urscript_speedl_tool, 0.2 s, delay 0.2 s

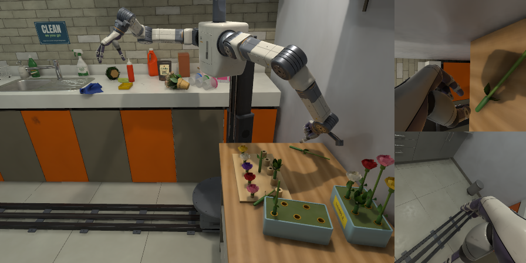R -446 230 1307, 0 100 0, -92 0 -39, 96, tips 15 -12 123, 21 106 124, 4 106 125, -13 107 122, -28 104 102. L 519 602 1084, -45 79 42, -68 0 -73, 11, tips 15 -28 124, 15 -65 126, 7 -43 74, -10 -40 66, -21 -40 59. Camera 670, -1 45 89, 100 2 0

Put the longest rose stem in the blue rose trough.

speedl(in_tool([0.000, 0.000, 0.000, 0.00, 0.00, 0.00]), a=5) # right
rq_move(0) # right
set_thumb([0.000, 0.000, 0.000]) # right
set_index([0.000, 0.000, 0.000]) # right
set_middle([0.000, 0.000, 0.000]) # right
set_ring([0.000, 0.000, 0.000]) # right
set_little([0.000, 0.000, 0.000]) # right
speedl(in_tool([0.006, 0.001, 0.009, -0.01, -0.07, 0.03]), a=5) # left
rq_move(227) # left
set_thumb([0.000, 0.000, 0.000]) # left
set_index([0.000, 0.000, 0.000]) # left
set_middle([0.000, 0.000, 0.000]) # left
set_ring([0.000, 0.000, 0.000]) # left
set_little([0.000, 0.000, 0.000]) # left
